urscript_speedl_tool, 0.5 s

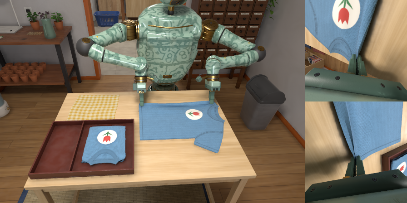R -48 686 893, 3 92 -38, 5 -39 -92, 4. L 343 684 918, 4 92 -38, -6 38 92, 4. Base. Camera 1479, 1 60 80, 100 -2 0

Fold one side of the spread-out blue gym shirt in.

speedl(in_tool([0.002, -0.037, 0.004, 0.08, 0.00, 0.00]), a=5) # right
rq_move(255) # right
speedl(in_tool([0.001, 0.038, 0.004, -0.07, 0.01, -0.01]), a=5) # left
rq_move(253) # left
set_base([0.000, 0.000, 0.000])
